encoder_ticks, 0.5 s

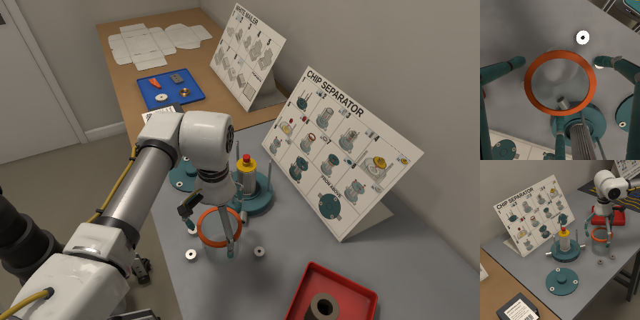R joints 88 63 -88 117 88 -90 -33, 522 -305 96, 0 0 -100, 4 100 0, 122, tips 0 -67 200, 58 34 200, -58 34 200. Torso joints 371. Base. Camera 421 -658 705, 28 64 -72, 91 -41 -1
3054,2764,1049,3383,3051,1021,1668,122,0,-67,200,58,34,200,-58,34,200,371,0,0,2048

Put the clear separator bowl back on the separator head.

3042,2764,1044,3382,3039,1032,1667,119,0,-65,200,56,33,200,-56,33,200,371,0,0,2048
